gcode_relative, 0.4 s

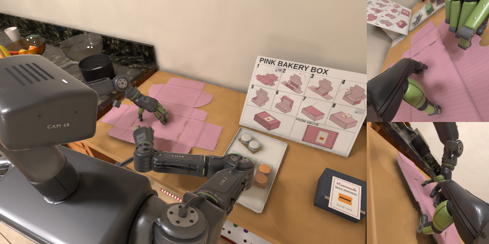R 399 117 29, 52 15 -84, 60 64 48, 30, tips 18 15 107, 16 78 107, 6 44 74, -10 40 66, -21 39 60. L 529 163 15, 3 -2 -100, -18 98 -2, 96, tips 14 9 123, 21 -106 124, 3 -109 126, -13 -107 122, -28 -104 102. Base. Camera -79 -308 714, 64 33 -69, 40 -92 -7

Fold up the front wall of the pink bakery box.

T1 G91 G1 X12.9 Y-0.5 Z17.6 A-0.3 B7.1 C-0.1 S24.5
T1 M100 (thumb) -1.2 0.7 -0.3
T2 G91 G1 X0.3 Y-0.2 Z-0.2 A0.0 B0.0 C0.0 S95.9
T2 M100 (thumb) 1.2 0.3 -0.1
T2 M100 (middle) 1.0 1.5 -0.5
